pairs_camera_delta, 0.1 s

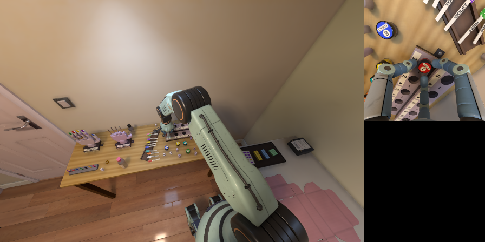R -101 95 918, 0 63 78, -21 -76 61, 36, tips 0 -26 147, 22 13 146, -24 13 146. Base. Camera 1506, 0 -63 -77

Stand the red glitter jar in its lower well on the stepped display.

position x=+9 y=-9 z=-19 rotation rx=-0.5 ry=+1.0 rz=+1.2 grip=+8 thumb thumb_x=+0 thumb_y=-3 thumb_z=-1 index index_x=+3 index_y=+1 index_z=+0 middle middle_x=-5 middle_y=+4 middle_z=+0 | base forward=+0 left=+0 turn_left=+0.0
